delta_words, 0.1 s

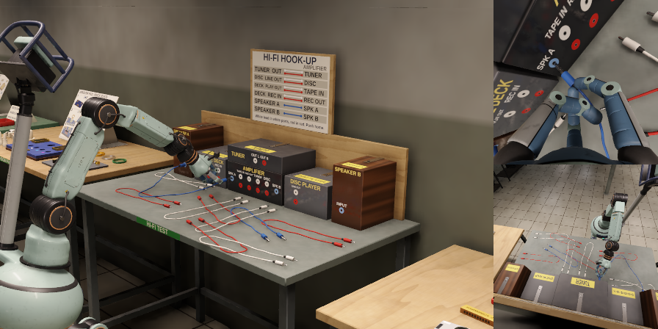R -111 690 2489, 63 68 36, -40 69 -61, 14, tips 0 28 101, 9 0 143, -8 0 142. Base. Camera 745, 0 24 97, 100 0 0

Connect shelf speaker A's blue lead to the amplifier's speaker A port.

R right 1 down 3 away 4 tipaway 0 close 14t500500500i487499493m514498492
